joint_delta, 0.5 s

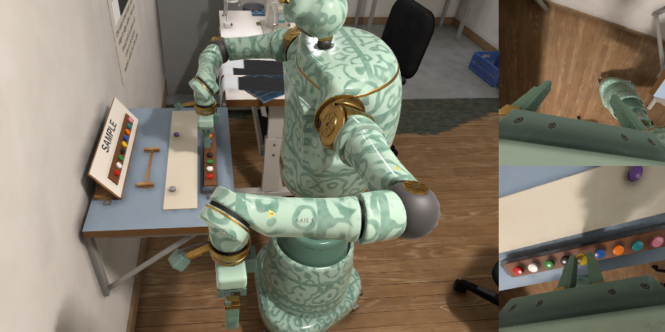R joints 79 37 -83 122 113 -116 123, 384 -125 912, -1 0 -100, -4 -100 0, 19. L joints 31 101 -20 100 137 -111 43, 365 546 1057, 0 0 -100, 0 -100 0, 110. Torso joints 315. Base. Camera 400 966 1712, -11 -76 -64, -99 12 3

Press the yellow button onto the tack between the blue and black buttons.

R470499491501458515495481 B500500500
